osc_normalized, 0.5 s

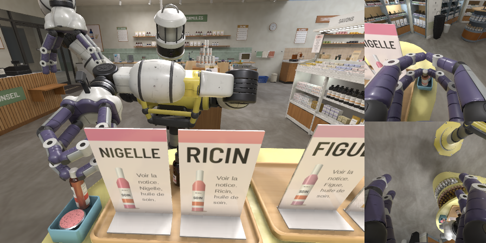R 492 -320 303, 0 0 -100, -36 93 0, 202, tips 29 -117 235, 29 116 235, -29 116 235, -29 -116 235. L 935 56 155, 88 29 -39, 31 -95 -1, 0, tips 29 11 231, 29 -9 230, -29 -17 233, -29 17 233. Camera 1172 372 378, -89 -24 -38, -26 97 -1

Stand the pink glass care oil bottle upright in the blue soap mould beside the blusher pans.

[0.000, 0.000, 0.000, 0.000, 0.000, 0.000, -1.00, 0.000, 0.000, 0.000, 0.000, 0.000, 0.000, 0.000, 0.000, 0.000, 0.000, 0.000, 0.000, 0.000, 0.000, -0.074, 0.000, 0.000, 0.000, 0.89, 0.000, 0.131, 0.055, 0.000, -0.178, 0.082, 0.000, -0.170, 0.084, 0.000, 0.169, 0.083]
